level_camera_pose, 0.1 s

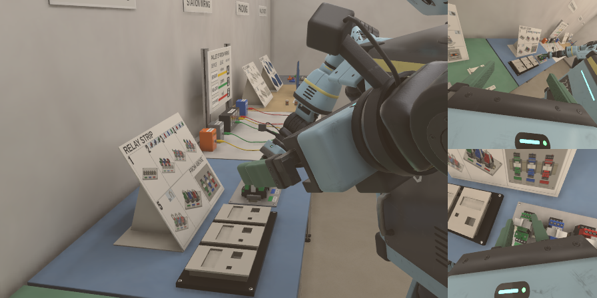R 84 465 1284, -67 72 -18, -24 2 97, 36. L 71 117 409, -37 34 87, 83 -29 47, 110. Base. Camera 542, -1 28 96, 100 3 0
R521616571433572482476502597036 L518529352463534587583471547110 B500500500

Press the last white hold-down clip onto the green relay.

R521619571434573482476502597000
